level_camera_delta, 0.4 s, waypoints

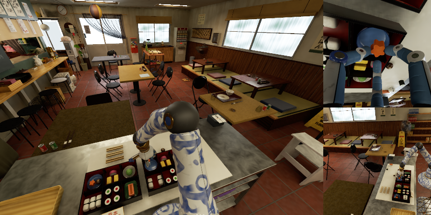R -78 698 465, 10 98 19, -7 -18 98, 27, tips 0 -21 146, 20 13 146, -17 10 145. Base. Camera 1598, 0 55 84, 100 0 0

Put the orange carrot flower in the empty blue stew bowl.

R502501500500500500485t500503499i497497499m500500500 B500500500
